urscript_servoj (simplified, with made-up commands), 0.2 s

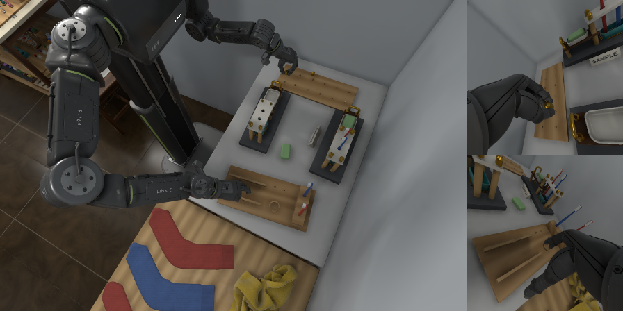R joints 78 62 -129 103 18 -14 64, 443 -266 121, 0 0 -100, 82 57 0, 81, tips 13 -11 103, 20 89 104, 5 89 105, -8 34 56, -18 33 50. L joints -11 7 -4 123 -15 -81 34, 416 243 164, 1 0 -100, -88 -48 -1, 7, tips 13 -28 104, 20 -47 106, 5 -48 105, -8 -36 47, -18 -35 43. Torso joints 924. Base. Camera 613 -443 978, -25 32 -92, 88 46 -8
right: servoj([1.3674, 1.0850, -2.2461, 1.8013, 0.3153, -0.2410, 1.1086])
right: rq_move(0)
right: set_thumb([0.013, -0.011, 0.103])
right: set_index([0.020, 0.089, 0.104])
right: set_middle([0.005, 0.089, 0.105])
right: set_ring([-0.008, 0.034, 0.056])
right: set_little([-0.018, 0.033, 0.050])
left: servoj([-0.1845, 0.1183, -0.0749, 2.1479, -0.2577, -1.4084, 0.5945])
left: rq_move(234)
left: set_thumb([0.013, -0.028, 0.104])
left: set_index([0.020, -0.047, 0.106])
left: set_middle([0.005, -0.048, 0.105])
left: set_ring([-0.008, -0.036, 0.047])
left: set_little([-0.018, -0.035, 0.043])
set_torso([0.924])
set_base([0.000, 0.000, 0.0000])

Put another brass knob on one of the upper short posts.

right: servoj([1.3672, 1.0842, -2.2458, 1.8010, 0.3155, -0.2414, 1.1089])
right: set_index([0.020, 0.089, 0.105])
right: set_little([-0.017, 0.033, 0.050])
left: servoj([-0.1734, -0.0456, -0.1279, 2.2052, -0.2939, -1.4219, 0.3390])
left: rq_move(255)
left: set_thumb([0.014, -0.039, 0.101])
left: set_index([0.018, -0.041, 0.103])
left: set_middle([0.005, -0.042, 0.102])
left: set_ring([-0.009, -0.036, 0.047])
set_base([0.000, 0.000, -0.0001])
